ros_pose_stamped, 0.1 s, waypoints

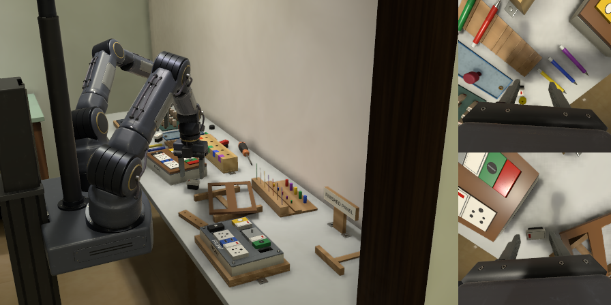R 397 178 814, 0 0 -100, 76 -64 0, 60. L 429 629 853, -1 -1 -100, -80 -60 1, 60. Base. Camera -180 -1501 1576, 37 86 -36, 92 -40 -2
right_pose: {position: {x: 0.3971, y: 0.1777, z: 0.8137}, orientation: {x: 0.907, y: 0.422, z: 0.000, w: 0.000}}
right_gripper: {position: 0.0600}
left_pose: {position: {x: 0.4291, y: 0.6294, z: 0.8527}, orientation: {x: 0.893, y: -0.450, z: 0.000, w: 0.007}}
left_gripper: {position: 0.0600}
base: {forward: 0.0000, left: 0.0000, turn_left: 0.000}

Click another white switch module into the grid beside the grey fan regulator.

right_pose: {position: {x: 0.3971, y: 0.1777, z: 0.8137}, orientation: {x: 0.906, y: 0.423, z: -0.002, w: 0.001}}
left_pose: {position: {x: 0.4331, y: 0.6992, z: 0.8299}, orientation: {x: 0.905, y: -0.426, z: 0.000, w: 0.004}}
base: {forward: 0.0000, left: -0.0003, turn_left: 0.000}
